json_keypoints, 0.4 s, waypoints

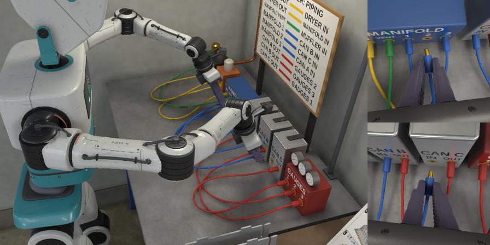R 658 -67 939, 39 19 -90, 8 -98 -17, 14. L 619 251 941, 42 -9 -91, 15 -97 16, 14. Base. Camera 260 -977 1815, 13 78 -61, 99 -17 0
{"right": {"points": [611.2, -89.4, 1047.3, 656.7, -50.3, 942.0, 659.5, -84.0, 936.2]}, "left": {"points": [569.6, 262.0, 1050.0, 622.1, 234.7, 944.2, 616.9, 268.2, 938.6]}, "base": [0.0, 0.0, 0.000]}

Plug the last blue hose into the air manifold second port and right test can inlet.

{"right": {"points": [635.9, -86.0, 1013.0, 682.1, -53.2, 906.8, 684.0, -73.2, 903.4]}, "left": {"points": [594.5, 258.4, 1013.6, 646.5, 237.4, 907.1, 643.7, 256.9, 903.7]}, "base": [-0.6, 0.0, 0.000]}
